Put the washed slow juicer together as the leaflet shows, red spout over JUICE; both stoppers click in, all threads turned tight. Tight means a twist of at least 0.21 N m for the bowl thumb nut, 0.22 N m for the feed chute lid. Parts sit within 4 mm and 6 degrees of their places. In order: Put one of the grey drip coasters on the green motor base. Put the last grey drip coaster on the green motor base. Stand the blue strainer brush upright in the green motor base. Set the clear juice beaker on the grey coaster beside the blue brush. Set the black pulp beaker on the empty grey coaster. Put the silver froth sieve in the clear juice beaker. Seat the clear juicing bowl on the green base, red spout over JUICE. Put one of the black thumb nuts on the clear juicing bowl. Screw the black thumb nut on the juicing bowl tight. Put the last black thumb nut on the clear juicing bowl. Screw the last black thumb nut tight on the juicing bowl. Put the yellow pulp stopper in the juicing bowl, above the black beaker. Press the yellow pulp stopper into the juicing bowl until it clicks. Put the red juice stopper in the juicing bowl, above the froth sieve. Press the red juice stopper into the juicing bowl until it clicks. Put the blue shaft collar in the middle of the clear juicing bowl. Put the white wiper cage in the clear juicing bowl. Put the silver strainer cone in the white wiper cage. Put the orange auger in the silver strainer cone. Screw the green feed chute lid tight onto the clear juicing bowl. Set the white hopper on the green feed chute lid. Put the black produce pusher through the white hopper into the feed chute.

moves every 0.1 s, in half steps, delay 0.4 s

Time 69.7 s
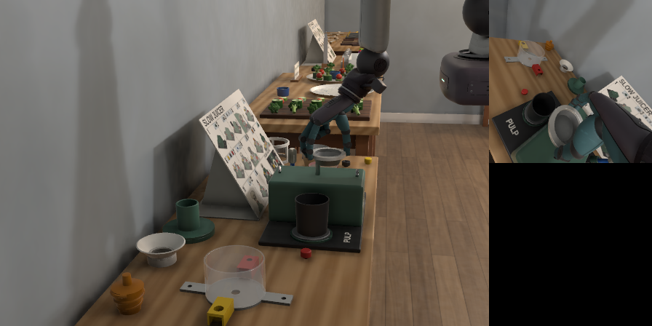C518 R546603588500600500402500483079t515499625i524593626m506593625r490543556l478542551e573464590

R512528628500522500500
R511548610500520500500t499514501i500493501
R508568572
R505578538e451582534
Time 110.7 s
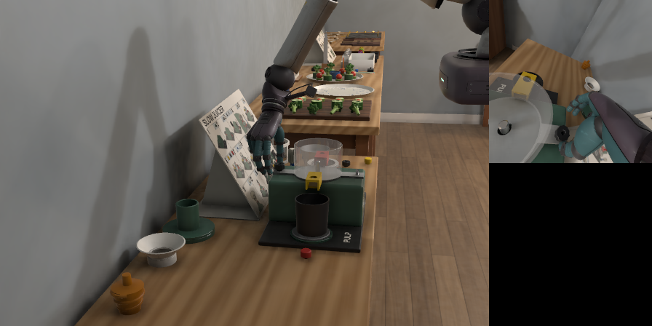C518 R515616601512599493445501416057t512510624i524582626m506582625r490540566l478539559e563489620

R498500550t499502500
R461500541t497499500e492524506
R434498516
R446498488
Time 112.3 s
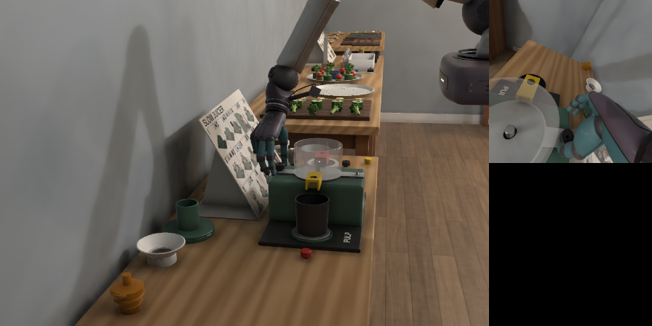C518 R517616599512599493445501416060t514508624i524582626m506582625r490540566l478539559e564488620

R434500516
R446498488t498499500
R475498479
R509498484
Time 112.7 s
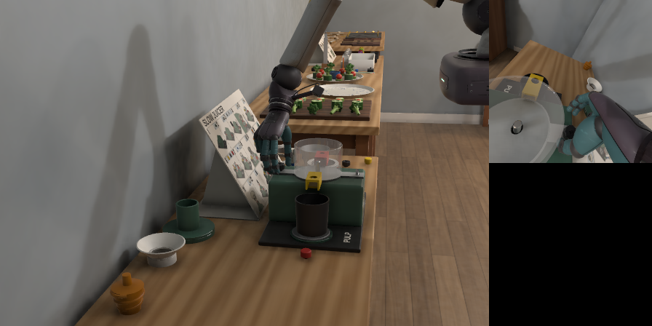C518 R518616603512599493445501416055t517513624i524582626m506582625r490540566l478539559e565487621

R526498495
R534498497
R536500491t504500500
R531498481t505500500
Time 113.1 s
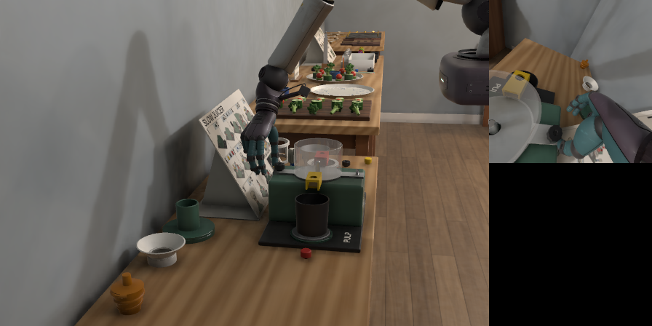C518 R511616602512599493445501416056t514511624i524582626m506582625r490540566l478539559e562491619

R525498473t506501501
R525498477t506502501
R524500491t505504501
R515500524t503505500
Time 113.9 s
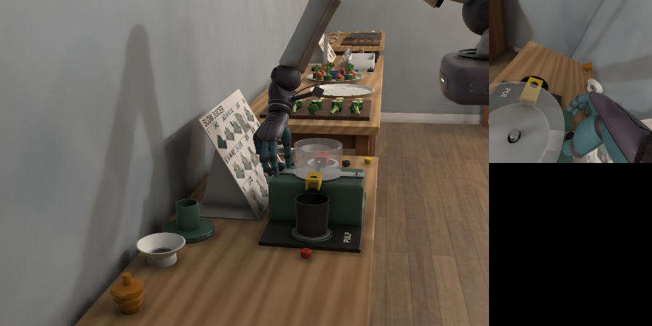C518 R519616599512599493445501416056t517511625i524582626m506582625r490540566l478539559e564487620

R475498479
R512498486
R528498495
R534498495
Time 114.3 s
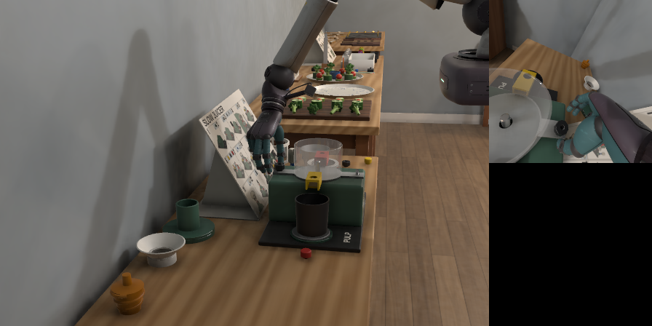C518 R513616604512599493445501416055t516512625i524582626m506582625r490540566l478539559e563489621

R534500489t503501500
R527498481
R523498473t505502500
R523498479
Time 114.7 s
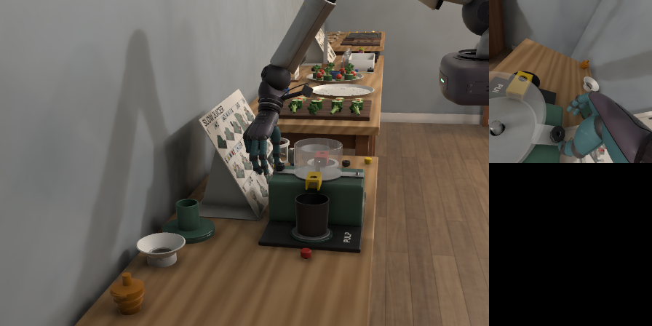C518 R513616602512599493445501416057t513510625i524582626m506582625r490540566l478539559e563490619

R524498493t505505500e508494514
R515498524t503506499
R504500552t500502500
R497500548t498499500
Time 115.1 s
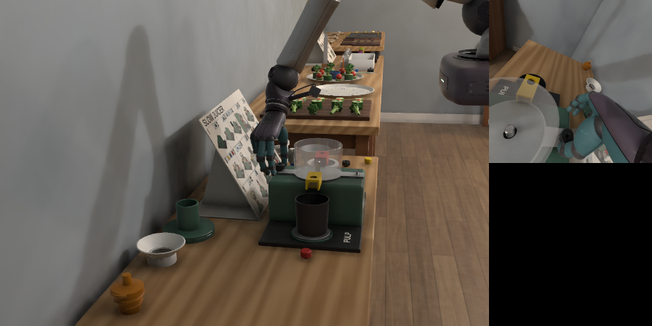C518 R517616600512599493445501416060t514508625i524582626m506582625r490540566l478539559e564488620

R497500532
hold
hold
hold
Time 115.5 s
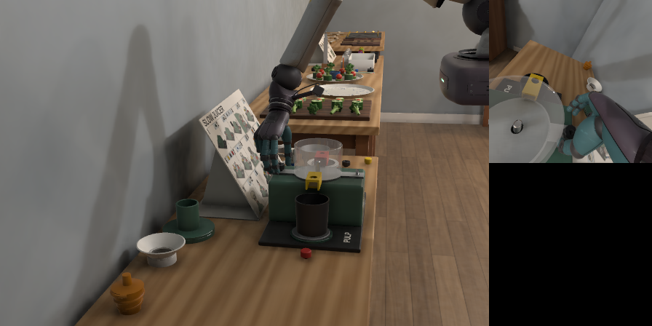C518 R519616603512599493445501416054t517513624i524582626m506582625r490540566l478539559e565487622

R502498500500488504500t500505500i500495500m500495500
R502498500500476506500
R504500498502464508500i500495500
R504500498502458510500t500504500i500494500m500496500
R504500498502454510500t499504500i500494500m500496500
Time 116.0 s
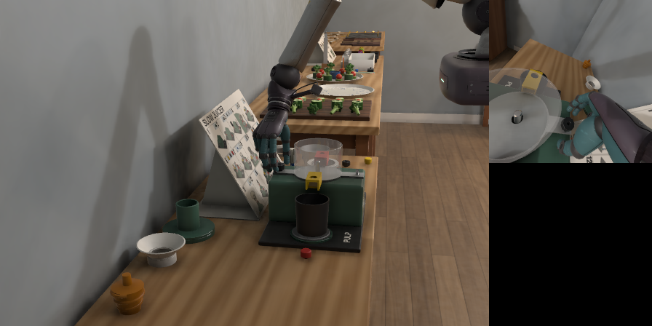C518 R518616606512599493445501416056t515512624i524582626m506582625r490540566l478539559e565488623

R504500500502452512500i500494500m500496500
R504500500504452510500t500504500i500494500m500496500e492512494
R504500500504452510500t500504500i500494500m500496500
R504500500502456510500t500504500i500494500m500496500
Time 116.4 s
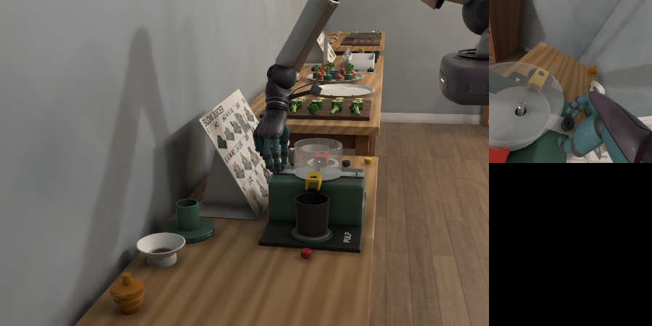C518 R518616605509599495459499409045t516517624i524576626m506577625r490540566l478539559e564489622

R504500500502462510500t500504500i500494500m500496501
Rt500505500i500499500m501496501
Rt500505500m501495500
R502498502500496500500t500505500m500494500
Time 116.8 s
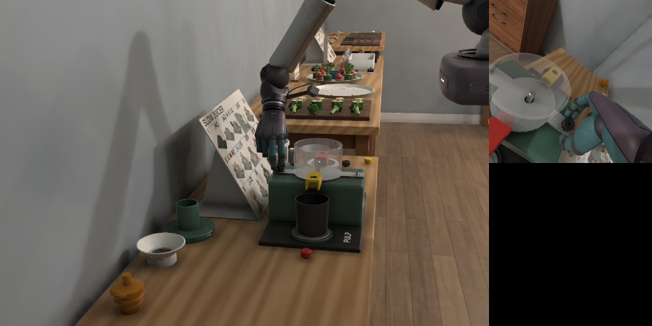C518 R518616606504600499485500401034t515521624i524568626m506572625r490540566l478539559e563491621

R502498500500504500500t500505500m500499500
R502498500500536500500t500505500m500499499
R502500500500572500500t500505499i499495499m500495498
R500498500500602500500t501514495i499490497m499490496r500501498l501501498e539462543
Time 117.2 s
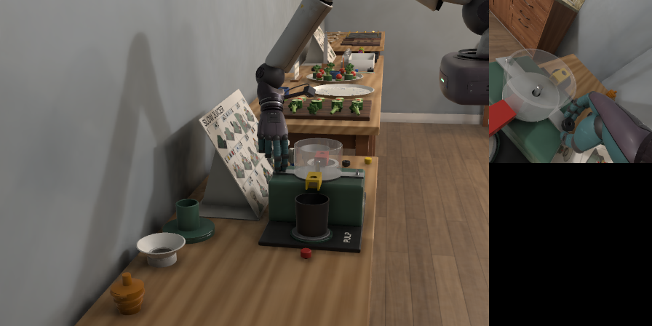C518 R519616605500600500501500400025t515526625i524566626m507567626r490540566l478539559e562492620

R502498500500612500500t503520493i498488496m499488496r500500497
R502498502500606500500m500491497l501501497
R502498502500592500500t504521493r500500497
R502498504500580502500t504522493i498489497r500500497l500500498e567516608
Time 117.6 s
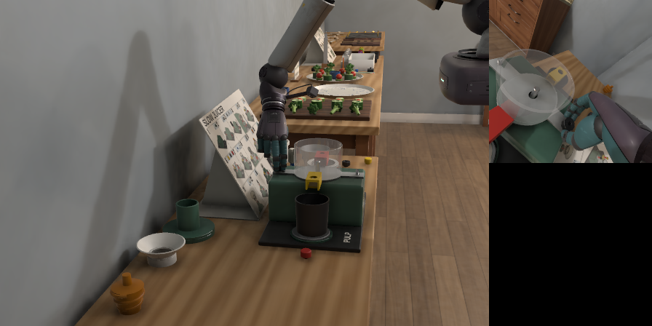C518 R518616605500600500486500401022t514529625i524566626m507566626r490540566l478539559e563490621

R504498502500558500500l500500498
R506496502500534498500t503525491i498488497m499492497r500500497l500500498e546526577
Rt503526490i498486495m499490496l500501498
Rt503526490i498485495r500501497l500501498
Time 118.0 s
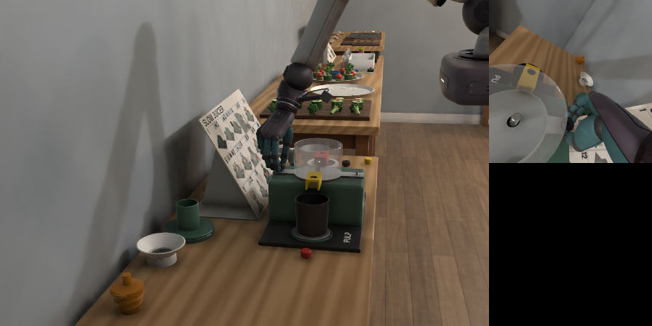C518 R518617605500600500434500425019t514529624i524564625m507562625r490540563l479540556e571485630

Rl500501498
Rt504527490i497485495r500501498l500501498
Rt502517494i498491497m500493497r500500499l500500499
Rt500503500i500498500m500499500r500500501l500500501
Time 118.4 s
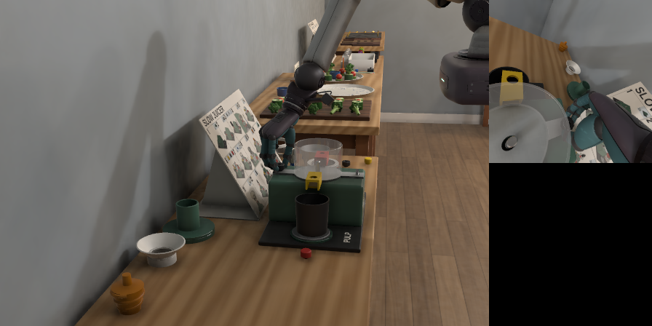C518 R518616606500600500417501444018t515531624i524565626m506563625r490540560l479540554e579488643

Rt500498500i500502500m500502500
Rt500496500i500504500m500504500
Rt500493499i500507499m500508499r500499502l500500501
Rt500482499i499518499m500519499r500500502l500500502
Rt500484500i499514500m500516500r500500502l501497503
Rt500489500m500510500r500500502l501498503
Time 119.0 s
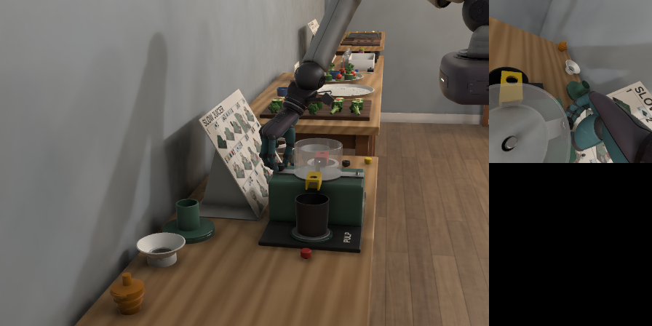C518 R518616606500600500417500444021t515529625i525566626m506564626r490541558l478541553e579489644

Ri500501500r500500502l500500503
Rr500500502l500501503
R500500500498496500500r500500502l500500502
R500500500496486498500r500500502
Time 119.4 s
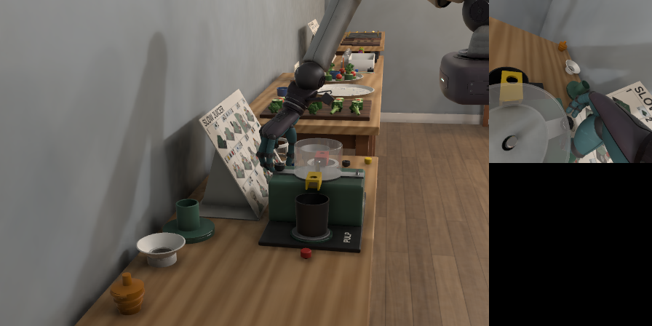C518 R518616606500600500417501444051t515515624i524581625m506580625r490541560l478540555e579488644

R500500500494474494500r500500502l500499501
R500500498492462490500r500500502
R502500500490456488500l501500501
R502498502490454486500
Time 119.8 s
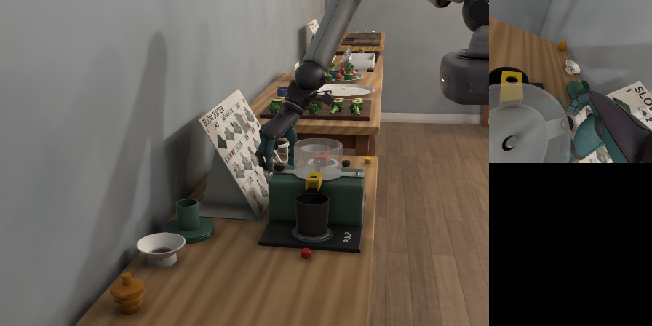C518 R518616606500600500417500444056t514511624i524582625m506583625r490540563l478540558e579488644

R502500502490454486500e463526457
R474496495492464490500
R444494488
R445494480
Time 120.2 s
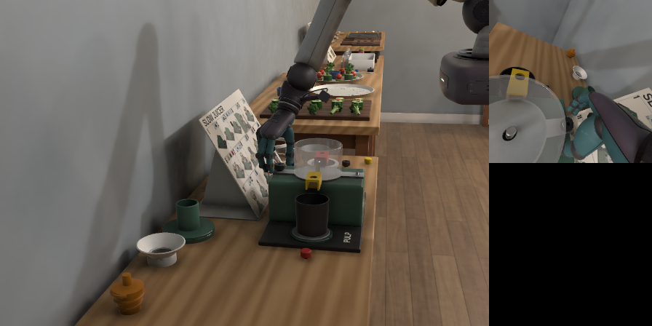C518 R518617605504600496428500431057t514511624i524582625m506583625r490540565l478539559e570485630

R471496475
R505498482
R524498493500500500500
R532498497
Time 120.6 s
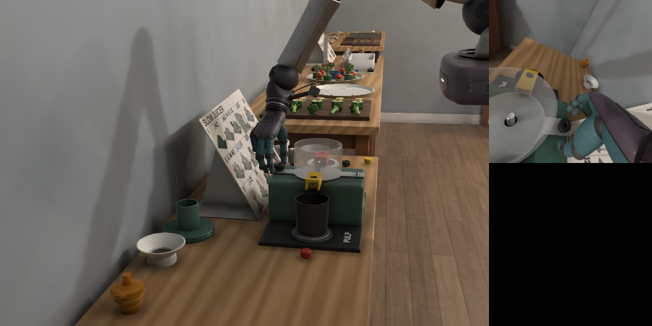C518 R515616605511599493444500417057t514511624i524582625m506583625r490540566l479539560e564489623

R536498491t503501501
R529498481
R523498473t504502501
R523498477t505504500e506492506
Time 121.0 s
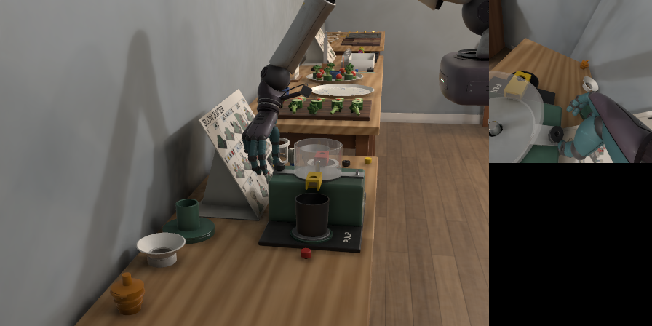C518 R512616602511599493445500416057t512511624i524582625m506583625r490540566l479539560e563490621

R524498489
R517498519t504506500
R502500550t500502500
R469500545t498499500
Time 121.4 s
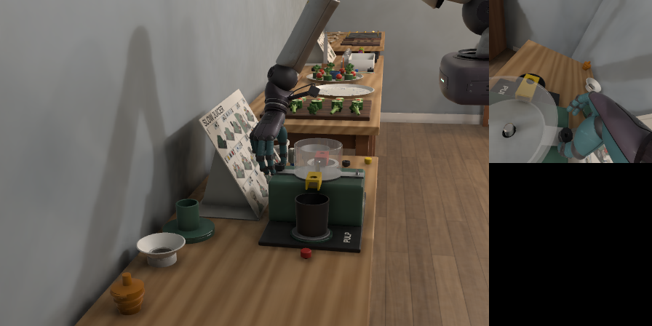C518 R517616600512599493445501416059t513508625i524582625m506583625r490540566l479539560e564488621

R437500522
R440498492
R469498477
R505498482
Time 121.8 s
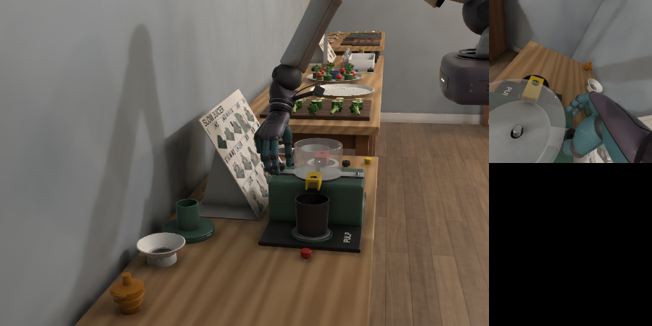C518 R519616601512599493445500416054t517513625i524582625m506583625r490540566l479539560e565487623

R526498493e508492512
R532498497
R536500493
R531498481t505500500
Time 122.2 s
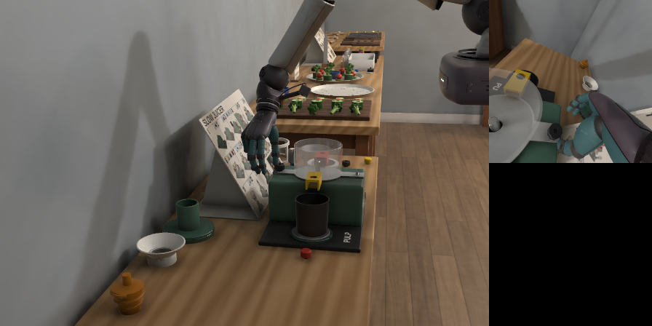C518 R511616603512599493445501416056t515512624i524582625m506583625r490540566l479539560e562491620

R525498473
R523498477t505503500
R526498489
R517500519t502505500
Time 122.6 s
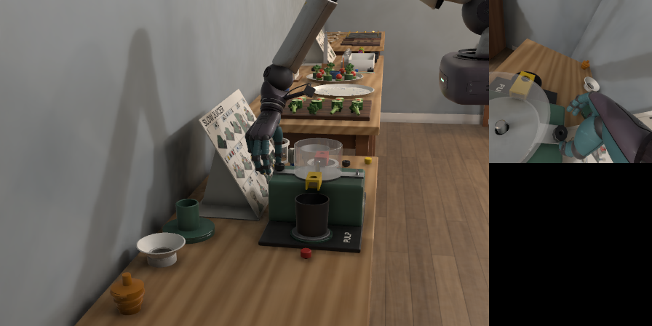C518 R514616602512599493445501416057t512510624i524582625m506583625r490540566l479539560e564489622

R506500550t499502500
R498500552t498500500
hold
hold
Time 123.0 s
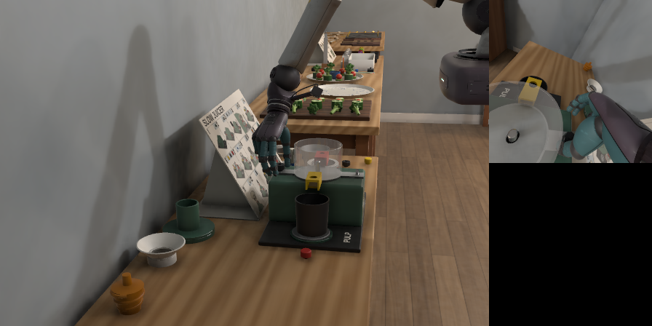C518 R518616598512599493445500416057t517510624i524582625m506583625r490540566l479539560e565487622

R502498504t499499500
hold
hold
R502498500500488504500t500505500i500495500m500495500
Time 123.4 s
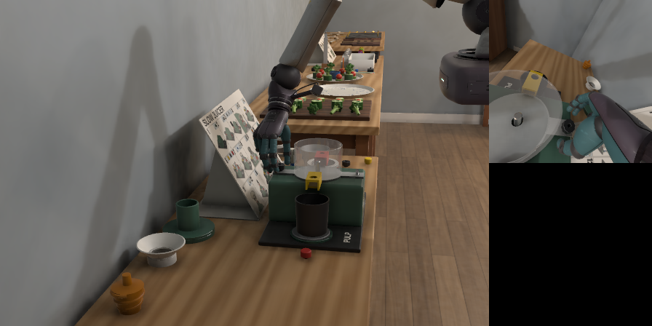C518 R519616605512599493445500416055t516512624i524582625m506583625r490540566l479539560e565488624

R502498500502476506500
R502500500502464508500t500505500i500495500e494512498
R502500500502458510500t500504500i500495500m500496500
R504500500502454510500t500504500i500495500m500496500
R504500500502452512500i500495500m500496500
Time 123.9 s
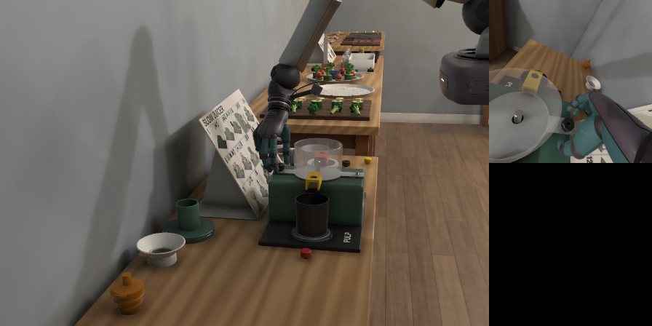C518 R519616606512599493446500416054t515512624i524581625m506582625r490540566l479539560e565488624

R504500498504452512500t500504500i500495500m500496500
R504500498504452510500t500504500i500495500m500496500
R504500498502456510500t500504500i500495500m500496500
R504500500502464508500t500504500i500495500m500496500
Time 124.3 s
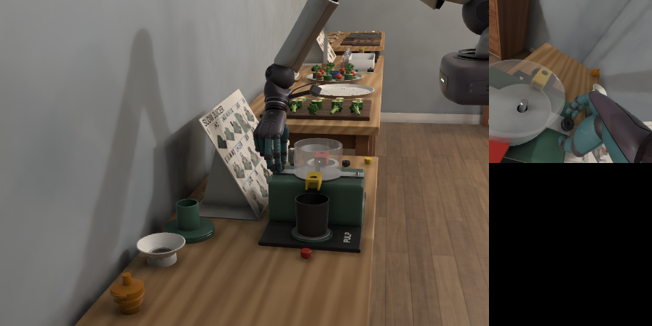C518 R518616606508600496465499406042t515518624i524574625m506576625r490540566l479539560e564490624

R502500500500476506500t499504500i500495500m500496500
Rt499504500i500495500m500496500
R502498500t500504500i500499500m500496500
R502498502500504500500t500504500m500496500e498498492
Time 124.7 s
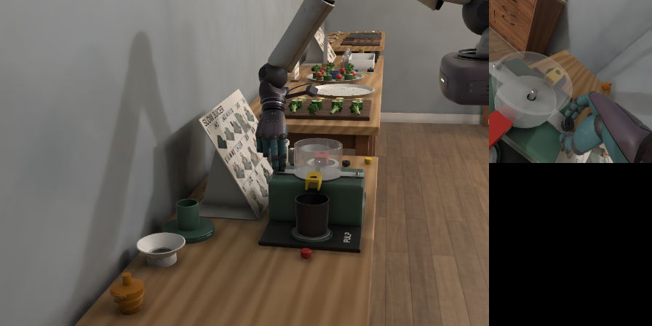C518 R519616605502600500491500400032t516522624i524568625m506571625r490540566l479539560e563491621

R502498502500536500500t500505500m500496500e506484498
R502498500500572500500t500505499i499495499m500498499
R502498500500602500500t501515495i498489497m500493497r500500498l500500498
R502498502500612500500t503525491i498486496m499488495r500500497e544460549
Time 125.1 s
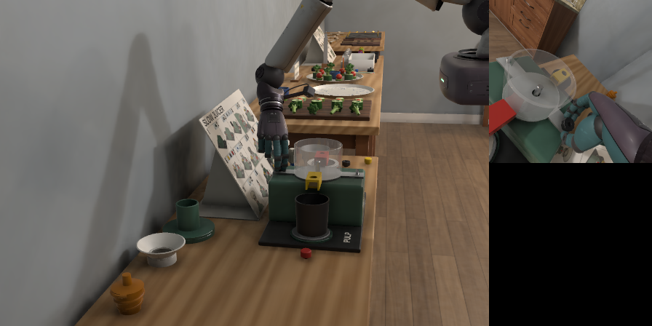C518 R518616605500600500502500400024t515527624i524564626m506566625r490540566l479539560e562492621

R502498504500604500500t503520493i498490497m499491496l501500497
R502498504500590500500t503519494r500500497
R500498504502578500500i498491497m500492497r500500497l501500497
R502498504502560500500t504521493i498489496m500491496e551512582
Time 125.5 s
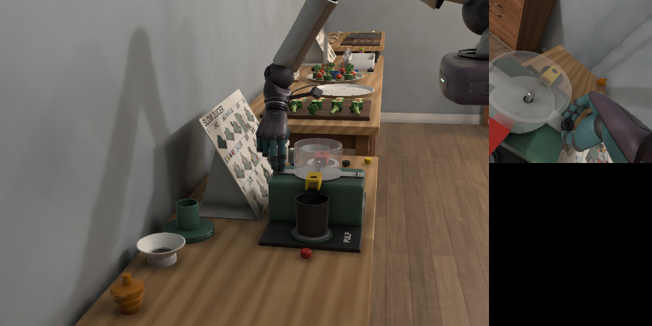C518 R518616605500600500472500404021t514528624i524563625m506565625r490540565l479539559e564488622

Rt505524492i498488496m500490496r500500497l500500498
R502498504500516498500t506527490i497487495m499488495l500500498
Rr499501497l500500498
R502498504500502500500t507525490l500501498
